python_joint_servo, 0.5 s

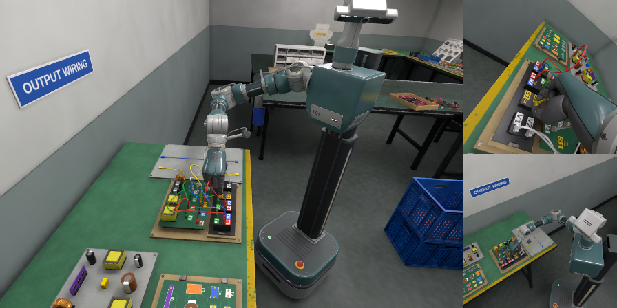R joints 56 48 -65 105 69 -53 9, 538 -59 859, -3 12 -99, 70 71 7, 4, tips 16 33 124, 16 61 125, 6 43 75, -10 42 64, -22 40 58. Torso joints 654. Base. Camera 942 457 1425, -55 -64 -54, -78 62 5
arm.servo_j([0.981, 0.833, -1.131, 1.841, 1.203, -0.933, 0.149])
arm.gripper.move(0.004)
arm.move_thumb(0.016, 0.033, 0.124)
arm.move_index(0.016, 0.061, 0.125)
arm.move_middle(0.006, 0.043, 0.075)
arm.move_ring(-0.010, 0.042, 0.064)
arm.move_little(-0.022, 0.040, 0.058)
torso.move(0.654)
base.move(0.000, 0.000, 0.000)

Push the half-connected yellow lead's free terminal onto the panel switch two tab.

arm.servo_j([1.000, 0.838, -1.120, 1.853, 1.205, -0.974, 0.203])
arm.move_thumb(0.015, 0.033, 0.125)
arm.move_index(0.016, 0.060, 0.126)
arm.move_middle(0.006, 0.044, 0.076)
arm.move_ring(-0.010, 0.041, 0.065)
arm.move_little(-0.021, 0.039, 0.060)
